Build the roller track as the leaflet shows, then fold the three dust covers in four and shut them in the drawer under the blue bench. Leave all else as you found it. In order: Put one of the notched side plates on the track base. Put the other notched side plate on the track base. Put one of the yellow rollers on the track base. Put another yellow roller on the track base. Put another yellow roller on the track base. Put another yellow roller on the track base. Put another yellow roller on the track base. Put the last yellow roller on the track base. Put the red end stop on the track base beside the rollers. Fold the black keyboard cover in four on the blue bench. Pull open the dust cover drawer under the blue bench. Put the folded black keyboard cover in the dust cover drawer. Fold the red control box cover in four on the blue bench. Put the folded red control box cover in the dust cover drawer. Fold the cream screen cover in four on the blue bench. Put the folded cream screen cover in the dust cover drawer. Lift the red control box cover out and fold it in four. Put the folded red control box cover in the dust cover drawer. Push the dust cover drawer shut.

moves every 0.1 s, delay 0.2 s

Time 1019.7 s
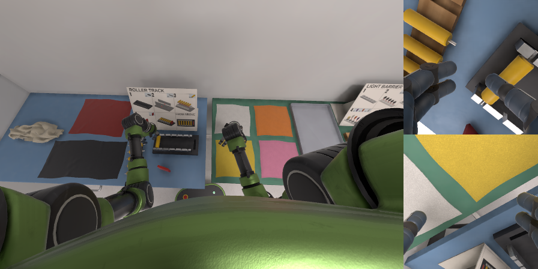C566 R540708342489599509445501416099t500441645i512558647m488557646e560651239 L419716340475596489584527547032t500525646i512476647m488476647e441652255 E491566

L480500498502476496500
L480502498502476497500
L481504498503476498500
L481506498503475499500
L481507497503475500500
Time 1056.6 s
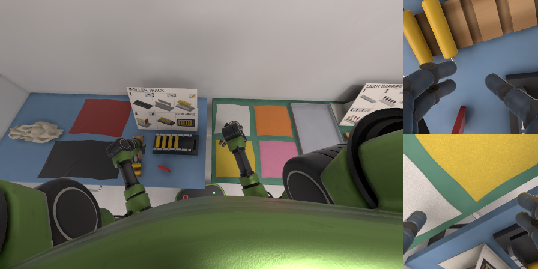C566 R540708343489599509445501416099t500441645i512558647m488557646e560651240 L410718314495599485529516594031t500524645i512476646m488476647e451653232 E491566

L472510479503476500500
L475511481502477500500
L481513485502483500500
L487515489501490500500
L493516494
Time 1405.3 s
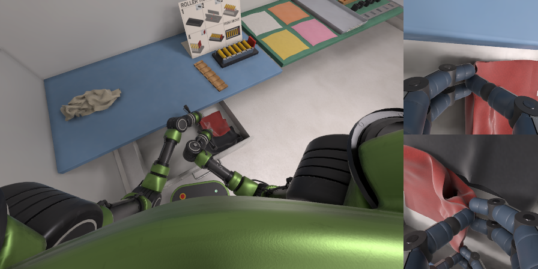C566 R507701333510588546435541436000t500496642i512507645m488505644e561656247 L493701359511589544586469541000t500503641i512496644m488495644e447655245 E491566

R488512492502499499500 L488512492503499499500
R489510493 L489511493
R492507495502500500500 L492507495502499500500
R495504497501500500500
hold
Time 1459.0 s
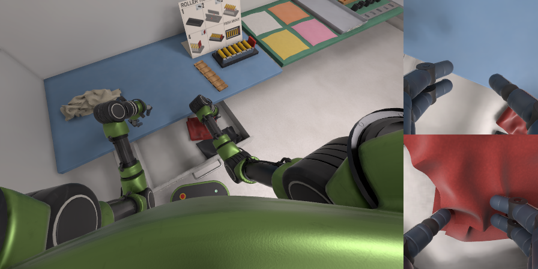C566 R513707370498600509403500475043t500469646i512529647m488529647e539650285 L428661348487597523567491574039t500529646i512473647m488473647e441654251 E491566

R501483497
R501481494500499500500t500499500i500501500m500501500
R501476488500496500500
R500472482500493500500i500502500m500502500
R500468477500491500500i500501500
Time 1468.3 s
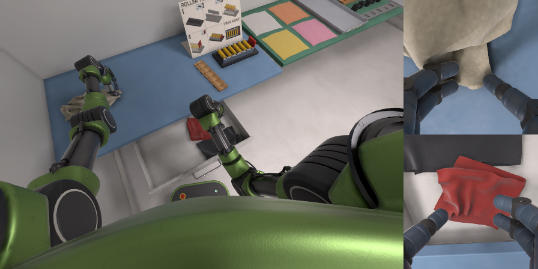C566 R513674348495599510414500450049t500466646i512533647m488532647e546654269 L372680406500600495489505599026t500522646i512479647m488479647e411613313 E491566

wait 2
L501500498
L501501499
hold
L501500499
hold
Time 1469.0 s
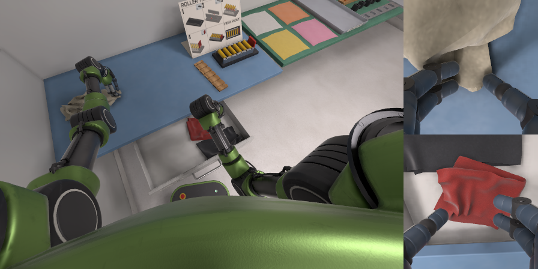C566 R513674348495599510414500450049t500466646i512533647m488532647e546654269 L373681406500600494489506599026t500522646i512479647m488479647e411613313 E491566

hold
hold
L501500498
L501501499
hold
L501500499
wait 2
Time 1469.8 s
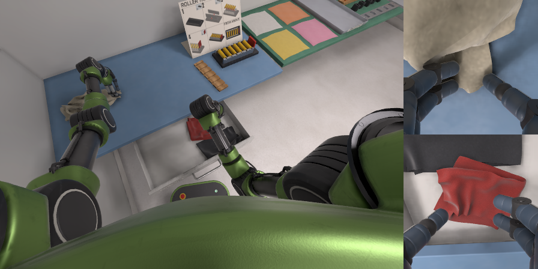C566 R513674348495599510414500450049t500466646i512533647m488532647e546654269 L372682406500600495489506599026t500522646i512479647m488479647e411612313 E491566

hold
hold
L501499498
Lm500500499
hold
hold
hold
Lm500500501
L501500498
hold
hold
hold
L501501499
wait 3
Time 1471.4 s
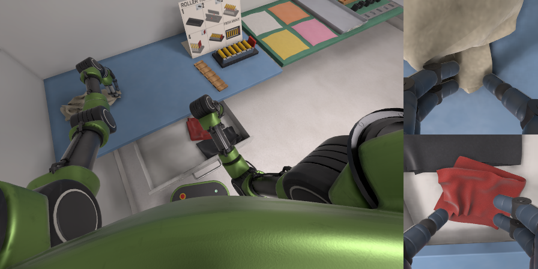C566 R513674348495599510414500450049t500466646i512533647m488532647e546654269 L372682406500600495489505599025t500522646i512479647m488480647e410613313 E491566

hold
Lt500497499i500503499m500503499
Lt500493498i500506498m500506498
Lt500489496i500509497m500509497
Lt500490497i500508498m500508498
Lt500488495i500510497m500511497
Lm500509497
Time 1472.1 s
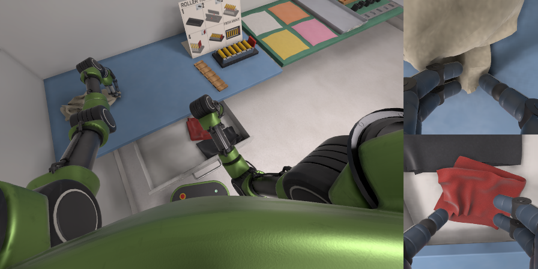C566 R513674348495599510414500450049t500466646i512533647m488532647e546654269 L372682406500600495489505599014t500515644i512484645m488484645e410612313 E491566

Lt500488494i500511496m500512495
Lt500491497i500508498m500509497
Lt500484492i500513495m500515494
Lt500482490i500515493m500516493
L501500498t500480489i500516492m500517492
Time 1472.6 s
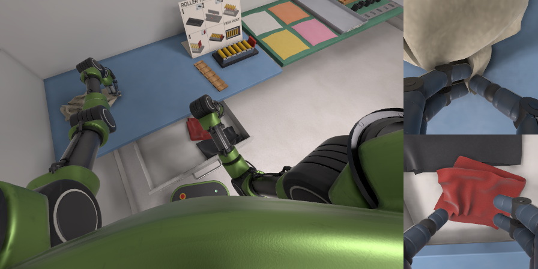C566 R513674348495599510414500450049t500466646i512533647m488532647e546654269 L372682405500600494489506599000t500507641i512492643m488492644e410612313 E491566

Li500516492m500517492
hold
Li500517492m500518491
Lt500480488
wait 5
L502497499
L502493499
L502488498
L502484498
L504480497502501501500
L505477496503502501500
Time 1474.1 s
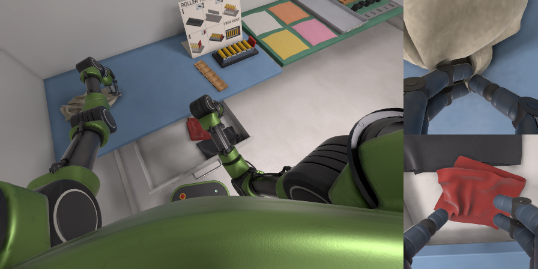C566 R513674348495599510414500450049t500466646i512533647m488532647e546654269 L373681405500600494489506599000t500507641i512494644m488492644e411613313 E491566

L507474496504503501500
L508472495504503501500
L509470495504503501500
L509470495504503501500
L509470495504503501500
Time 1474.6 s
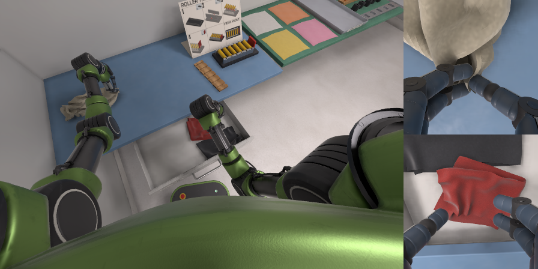C566 R513674348495599510414500450049t500466646i512533647m488532647e546654269 L374673405499600498491502600000t500507641i512494644m488493644e413619309 E491566

L509472495504503501500
L507479496503503501500
hold
L502494498
L501497499
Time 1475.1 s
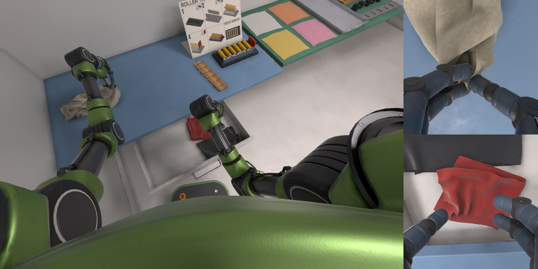C566 R513674348495599510414500450049t500466646i512533647m488532647e546654269 L377662403498600504495496600000t500506641i512494644m488493644e415623306 E491566

hold
hold
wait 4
L505485497502501502500
L510472494505502503500
L514460492506503504500
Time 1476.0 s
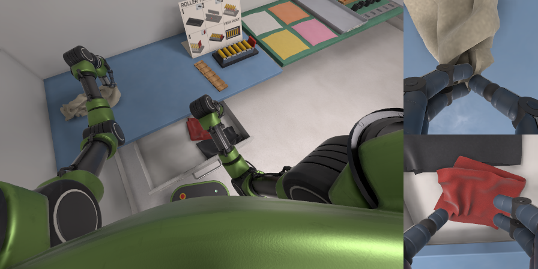C566 R513674348495599510414500450049t500466646i512533647m488532647e546654269 L378661403498600504496496600000t500506641i512494644m488493644e415624306 E491566

L515457490507504504500
L515455490507504504500
L516455489507504504500
L516455490506504505500
L516455490506504505500
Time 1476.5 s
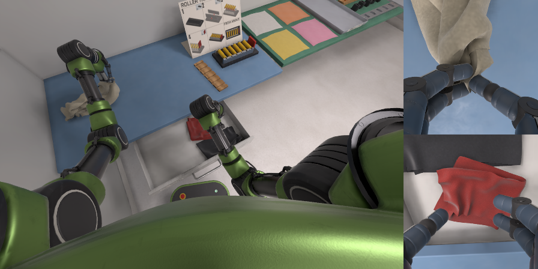C566 R513674348495599510414500450049t500466646i512533647m488532647e546654269 L381648401493599512501488599000t500506641i512494644m488493644e417627303 E491566

L517456490506504505500
L518456489507504504500t500480488
L520457489507504505500
L522458489507504505500
L523458490507504506500
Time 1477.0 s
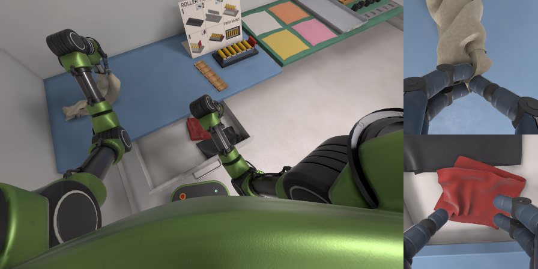C566 R513674348495599510414500450049t500466646i512533647m488532647e546654269 L387631397488597521507479598000t500506641i512494644m488493644e420629302 E491566

L524458490507504506500
L524459489507504506500
L525459489507504506500
L525459489507504506500
L525459489507504506500
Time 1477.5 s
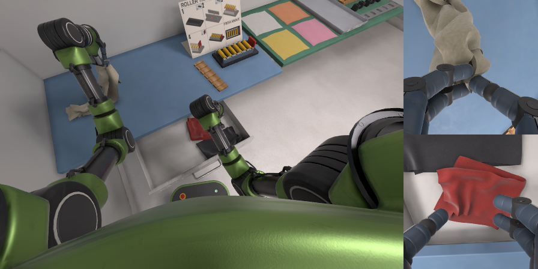C566 R513674348495599510414500450049t500466646i512533647m488532647e546654269 L396615394482593532514471595000t500506641i512494644m488493644e423630302 E491566

L525459489507504505500
L524460489507504505500
L523460490507504506500
L523461491507504506500
L522461492506504506500
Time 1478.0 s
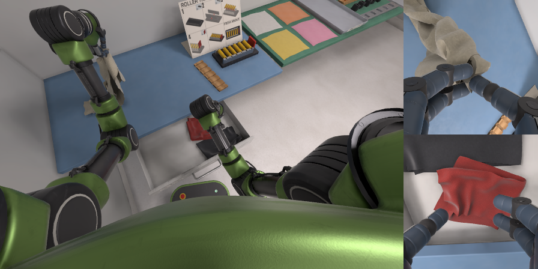C566 R513674348495599510414500450049t500466646i512533647m488532647e546654269 L405599390477588542522463590000t500506641i512494644m488493644e427628305 E491566

L522462493506504506500
L521463494505504506500
L520463495505504507500
L520463495505504506500
L520463495506504506500
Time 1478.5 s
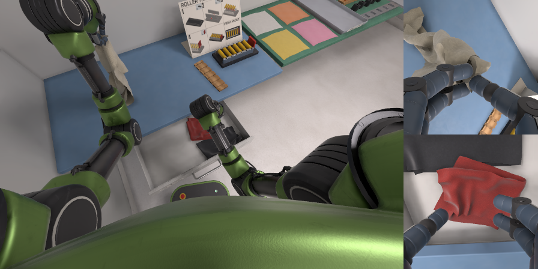C566 R513674348495599510414500450049t500466646i512533647m488532647e546654269 L413584388473582550530458586000t500506641i512494644m488493644e430625310 E491566

L520463495506504506500
L520463495506504507500
L520464495505504507500
L519465495505504506500
L514474496
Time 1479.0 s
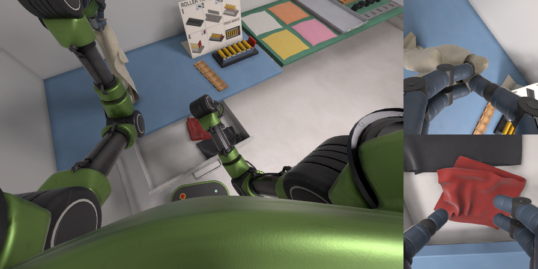C566 R513674348495599510414500450049t500466646i512533647m488532647e545654269 L421570386469575558538454580000t500506641i512494644m488493644e434619316 E491566

L508484496503501503500
L504494498m500517492
L501497498501500501500
hold
Lt500480488
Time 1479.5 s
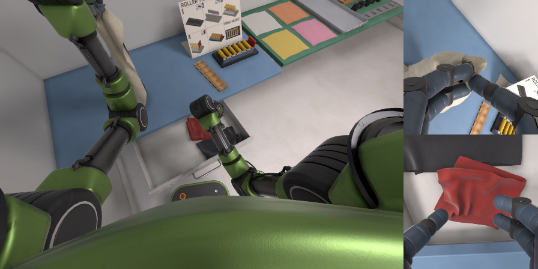C566 R513674348495599510414500450049t500466646i512533647m488532647e545654269 L425561385466571562543453577000t500506641i512494644m488494644e438614319 E491566

hold
hold
hold
hold
hold
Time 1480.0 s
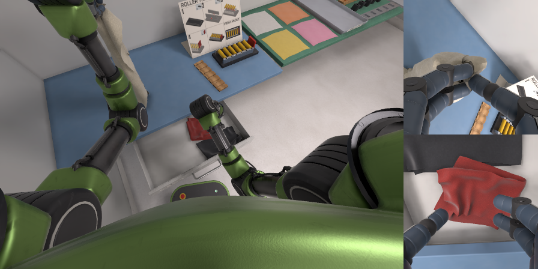C566 R513674348495599510414500450049t500466646i512533647m488532647e545654269 L425561385466571562543453577000t500506641i512494644m488494644e438614319 E491566

hold
hold
hold
hold
hold
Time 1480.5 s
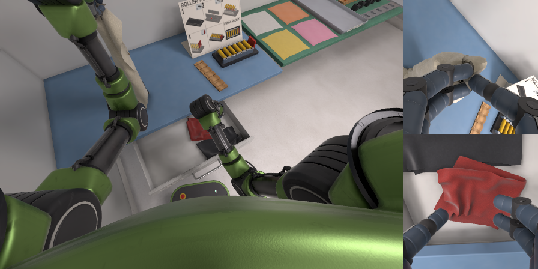C566 R513674348495599510414500450049t500466646i512533647m488532647e545654269 L425561385466571562543453577000t500506641i512494644m488494644e438614319 E491566

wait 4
R499498500500499500500
R495492504502495504500t500497500i500502500m500503500
R489484509505490508500t500496500i500503500m500504500
R485478514507485511500t500496500i500504500m500504500
R483475516509483512500t500497500m500503500
R482474516509482513500t500497500i500504500m500504500
